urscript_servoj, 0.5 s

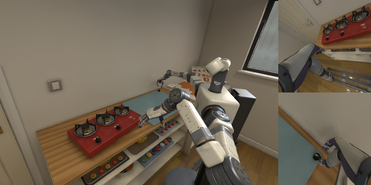R joints 78 87 -90 45 117 -49 -28, 436 -807 86, 2 5 -100, 93 -38 0, 36, tips 15 22 125, 23 72 126, 7 72 126, -10 40 66, -21 39 60. L joints 103 82 -67 136 87 -92 53, 401 303 290, 0 0 -100, -100 0 0, 96, tips 15 12 123, 21 -106 124, 4 -106 125, -13 -107 122, -28 -104 102. Torso joints 692. Base. Camera 367 896 754, 18 -89 -42, -97 -22 6
servoj([1.3620, 1.5111, -1.5655, 0.7769, 2.0450, -0.8477, -0.4887]) # right
rq_move(160) # right
set_thumb([0.015, 0.022, 0.125]) # right
set_index([0.023, 0.072, 0.126]) # right
set_middle([0.007, 0.072, 0.126]) # right
set_ring([-0.010, 0.040, 0.066]) # right
set_little([-0.021, 0.039, 0.060]) # right
servoj([1.7938, 1.4288, -1.1727, 2.3658, 1.5149, -1.5980, 0.9262]) # left
rq_move(0) # left
set_thumb([0.015, 0.012, 0.123]) # left
set_index([0.021, -0.106, 0.124]) # left
set_middle([0.004, -0.106, 0.125]) # left
set_ring([-0.013, -0.107, 0.122]) # left
set_little([-0.028, -0.104, 0.102]) # left
set_torso([0.692])
set_base([0.000, 0.000, 0.0000])

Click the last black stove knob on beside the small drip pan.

servoj([1.3607, 1.5103, -1.5660, 0.7723, 2.0504, -0.8480, -0.4934]) # right
set_index([0.023, 0.073, 0.125]) # right
set_middle([0.006, 0.073, 0.125]) # right
set_little([-0.021, 0.039, 0.059]) # right
servoj([1.7950, 1.4272, -1.1716, 2.3676, 1.5158, -1.6002, 0.9292]) # left
set_base([0.000, -0.001, -0.0003])
